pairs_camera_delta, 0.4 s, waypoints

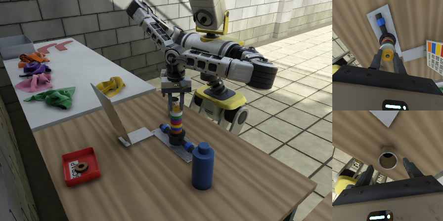R 36 -79 1161, 3 86 51, -100 -1 8, 82. L 40 -14 944, 3 86 51, -100 4 -1, 31. Base. Camera 644, -3 -86 -51

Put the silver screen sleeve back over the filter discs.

L: position x=+0 y=+0 z=+0 rotation rx=+1.6 ry=+44.7 rz=+26.4 grip=-30 | base forward=+0 left=+0 turn_left=+0.0
